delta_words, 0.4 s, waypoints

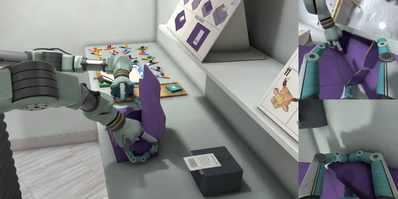R 10 606 840, 65 75 8, -70 57 43, 9, tips 0 -10 132, 10 4 132, -14 10 133. L -90 543 1015, 9 35 -93, -88 47 9, 142, tips 0 85 147, 54 -32 151, -82 -48 139. Base. Camera 1386, 0 44 90, 100 -1 0

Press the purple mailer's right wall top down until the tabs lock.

R left 1 away 2 cw 1 tipright 1 close 3t500500499i499501500m502497499 L right 15 down 1 near 3 tipnear 1 ccw 3 close 11t500492502i500500500m501501501 B500500500
